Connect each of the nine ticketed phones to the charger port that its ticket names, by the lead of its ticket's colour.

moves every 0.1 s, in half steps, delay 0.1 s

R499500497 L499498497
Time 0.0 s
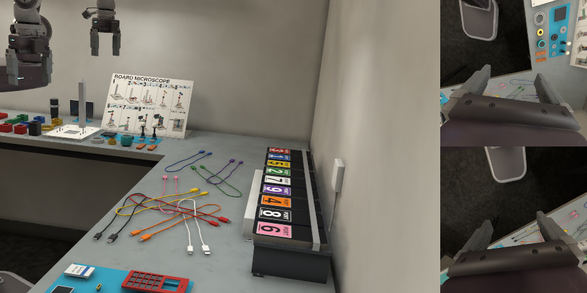C515 R371548553500600500554500584094e323441544 L395533660499600500554501584094e353434625

R498504499 L499504497
R498518499e500518500 L498518499e500518500
R498536499e500536500 L498534499e500536500
R499548497e502548501 L498546499e500546500
R499550497e504546501 L499550497e503546503
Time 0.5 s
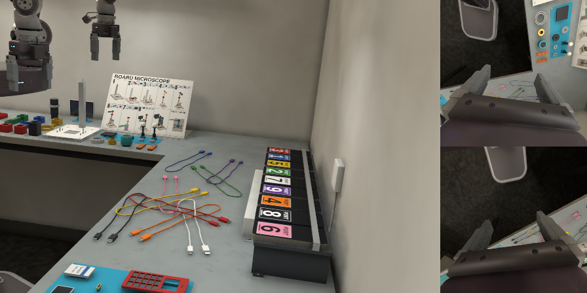C515 R371554553500600500554500584094e324447545 L395540660499600500554501584094e353440626

R499548497e502544501 L499548497e502544501
R498536499e494542498 L499536497e495542496
R498518499e490528499 Le492530493
L496502499
hold
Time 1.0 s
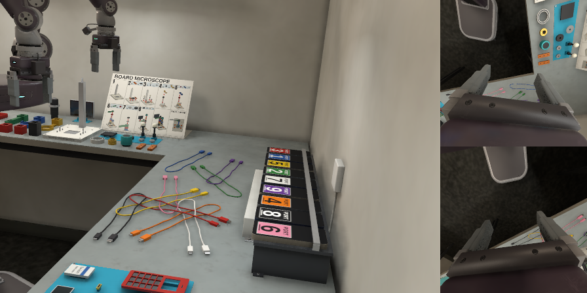C515 R371562553500600500554500584094e323455544 L395547660499600500554501584094e352449625

hold
hold
L503514486500486500460
L505532472500470500460
L511556455500452500460
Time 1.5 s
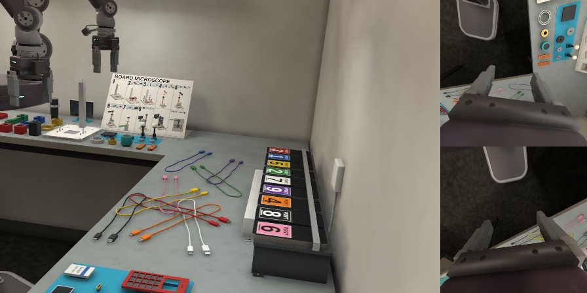C515 R371562553500600500554500584094e323455544 L396551658499600500545501589054e354449626

L515574444501436498474
L518584434499426497500
L518588430499422497500
L518590428498420499500
L518592428498420499500
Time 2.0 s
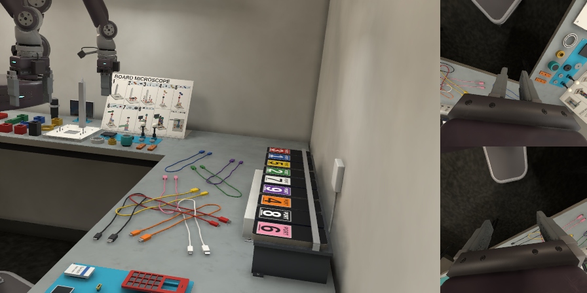C515 R371562553500600500554500584094e323455544 L400570644499600500490500599028e365452629

Re500498500 L518592428499420497500e590554491
L518590430499420497500
L518590430499420497500
L518590428499422497500
L518588428499422497500
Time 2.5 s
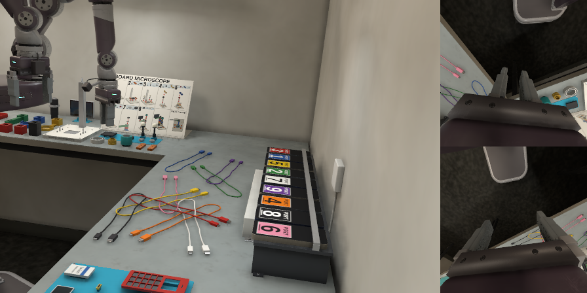C515 R371562553500600500554500584094e323455544 L406597624499600500423500563028e395470623

L519584432500424500500
L519570439499432497500
L515558450499444497500
L510540463499460497500
L508526475498474499500
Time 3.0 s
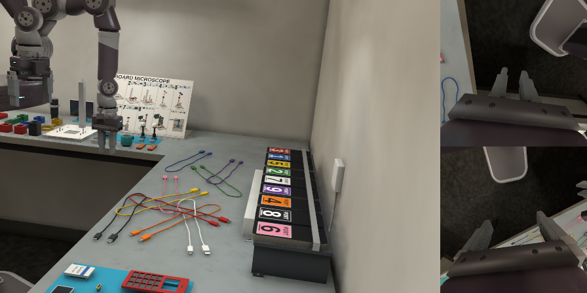C515 R371562553500600500554500584094e323455544 L410615611499600501401499514028e402488611

L506512487498486499500
hold
hold
L498496499
hold
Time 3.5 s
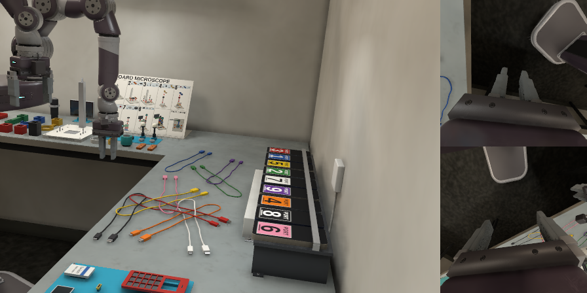C515 R371562553500600500554500584094e323455544 L411617609499600500400499507028e402490610

hold
hold
hold
L496498499
L496496499
L496496499
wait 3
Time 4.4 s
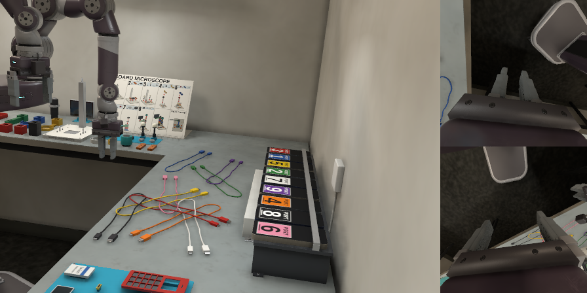C515 R371562553500600500554500584094e323455544 L410617609499600500400500507028e402490610

B502501502
B509502506
B519504513
B530507520
B540510527
B549512532
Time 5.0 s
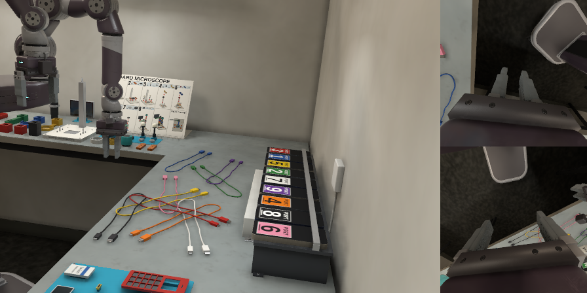C515 R380562553501600500550500587094e336455542 L417616611500600500400500503028e412490612

B556514537
B561516542
B565517545
B567518546
B568518546
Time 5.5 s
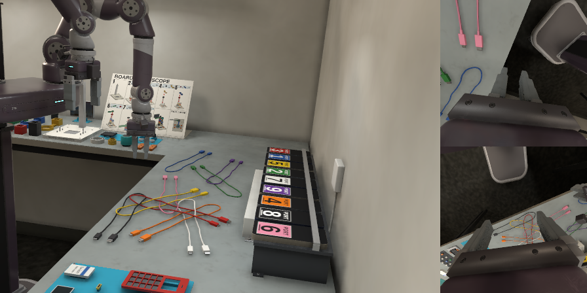C515 R415562555500600500537500593094e374455538 L444616618500600500401500489028e438490618

B567518546
B566517545
B561515542
B556514537
R494498498 B548512532
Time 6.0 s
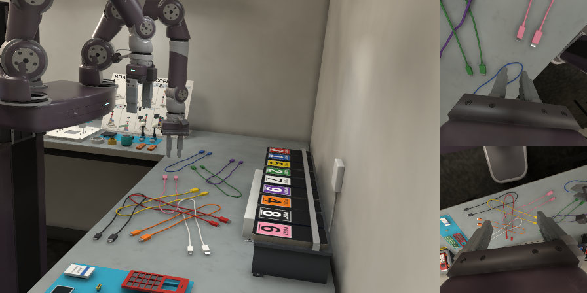C515 R453562564500600500522500598094e413455540 L471617630499600500404499473028e464490629

B540510527
B530507521
B520505514
B509502506
hold
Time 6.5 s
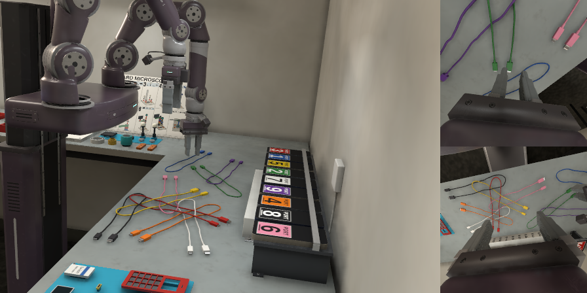C515 R471562570500600500514500599094e430455542 L484617637499600500406499466028e474490635

hold
hold
hold
hold
hold
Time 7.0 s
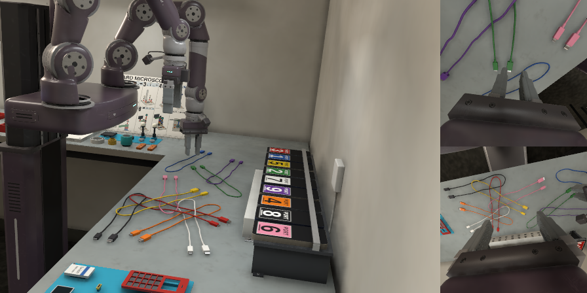C515 R470562570500600500514500599094e430455542 L483617637500600500406499466028e475490635

hold
hold
L501512498500498500500
L505528498
L508542496500496500500
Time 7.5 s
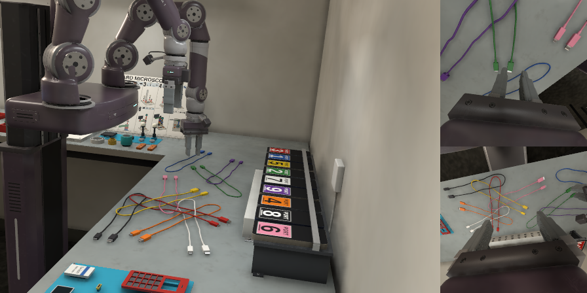C515 R470562570500600500514500599094e430455542 L483619637499600500406499465028e476493635

L508548496
L505546498
L501540498501498498500
L498530499
L498520499
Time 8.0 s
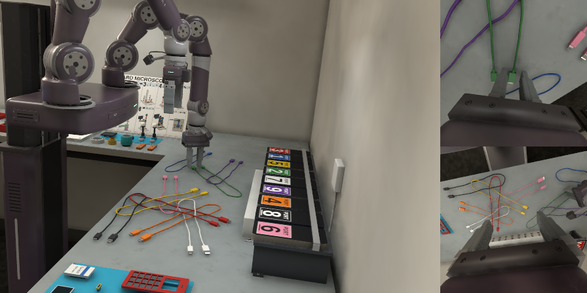C515 R470562570500600500514500599094e430455542 L485631637499600500407499463028e477504634

hold
hold
hold
hold
R499510483 L498508499500500500472
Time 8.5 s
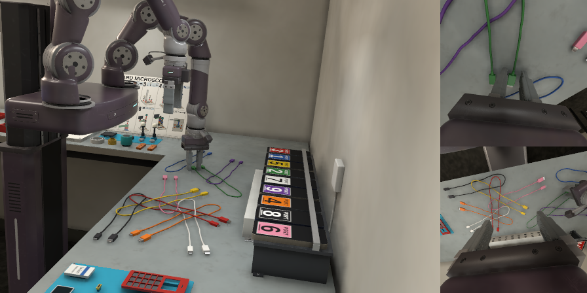C515 R470562570500600500514500599094e430455542 L485631637499600500407499463028e477505634

R498524461 L498504499
R500544437 L498486499500506500500
R500556420 L503464497501514498500
R498562406 L513434487501532498500
R496566399 L520420471500552500500
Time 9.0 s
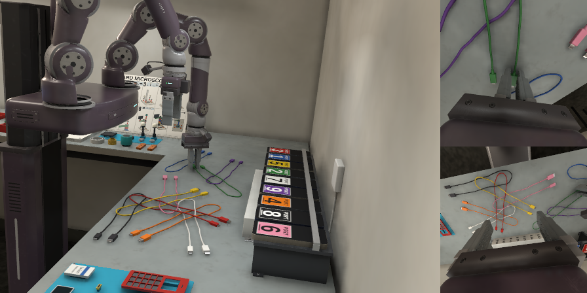C515 R471572556500600501514499599094e436458539 L485627637500600500405500469015e477498633

R497568398 L538440450500574500500
R498566402 L552474435499586502500
R499552423 L549494443499574502500
R499538442 L540498457500556500500
R497530454 L533496465501546498500
